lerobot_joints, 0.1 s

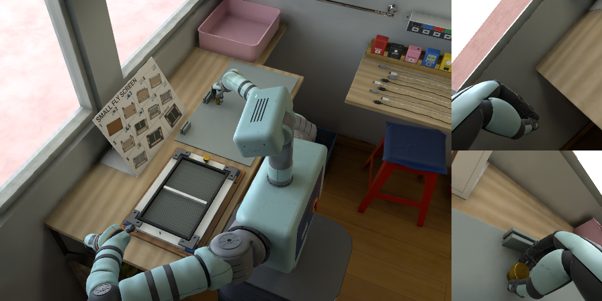R joints 33 52 2 39 60 -55 15, 520 -656 35, 0 0 -100, 87 -50 0, 24, tips 13 19 105, 18 56 106, 4 54 106. L joints 81 71 -98 113 49 -57 105, 518 250 127, 9 0 -100, -100 1 -9, 0, tips 12 -35 104, 18 -42 105, 4 -41 105. Torso joints 288. Base. Camera -140 699 1384, 28 -60 -75, -91 -42 0
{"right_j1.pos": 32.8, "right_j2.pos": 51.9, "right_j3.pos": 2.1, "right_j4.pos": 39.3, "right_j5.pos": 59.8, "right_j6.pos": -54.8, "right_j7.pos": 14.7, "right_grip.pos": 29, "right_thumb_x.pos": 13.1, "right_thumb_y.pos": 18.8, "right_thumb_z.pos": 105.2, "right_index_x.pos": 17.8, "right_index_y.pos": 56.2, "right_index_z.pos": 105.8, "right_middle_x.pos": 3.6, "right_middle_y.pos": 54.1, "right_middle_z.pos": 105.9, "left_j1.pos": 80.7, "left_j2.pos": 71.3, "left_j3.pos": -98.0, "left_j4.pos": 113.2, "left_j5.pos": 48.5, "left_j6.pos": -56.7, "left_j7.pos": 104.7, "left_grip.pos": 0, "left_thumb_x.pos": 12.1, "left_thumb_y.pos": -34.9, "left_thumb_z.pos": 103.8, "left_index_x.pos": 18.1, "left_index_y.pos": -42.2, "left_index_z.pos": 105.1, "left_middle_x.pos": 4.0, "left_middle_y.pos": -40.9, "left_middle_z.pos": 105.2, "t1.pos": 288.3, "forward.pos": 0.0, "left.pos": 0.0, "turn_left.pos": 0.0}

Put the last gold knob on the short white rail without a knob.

{"right_j1.pos": 32.8, "right_j2.pos": 51.9, "right_j3.pos": 2.1, "right_j4.pos": 39.3, "right_j5.pos": 59.8, "right_j6.pos": -54.8, "right_j7.pos": 14.7, "right_grip.pos": 8, "right_thumb_x.pos": 14.0, "right_thumb_y.pos": 37.5, "right_thumb_z.pos": 100.2, "right_index_x.pos": 16.8, "right_index_y.pos": 44.4, "right_index_z.pos": 102.9, "right_middle_x.pos": 3.6, "right_middle_y.pos": 51.3, "right_middle_z.pos": 104.0, "left_j1.pos": 80.7, "left_j2.pos": 71.3, "left_j3.pos": -98.0, "left_j4.pos": 113.2, "left_j5.pos": 48.5, "left_j6.pos": -56.7, "left_j7.pos": 104.7, "left_grip.pos": 0, "left_thumb_x.pos": 13.0, "left_thumb_y.pos": -38.8, "left_thumb_z.pos": 102.8, "left_index_x.pos": 18.1, "left_index_y.pos": -39.3, "left_index_z.pos": 104.2, "left_middle_x.pos": 4.0, "left_middle_y.pos": -39.9, "left_middle_z.pos": 104.8, "t1.pos": 288.3, "forward.pos": 0.1, "left.pos": 0.1, "turn_left.pos": 0.0}
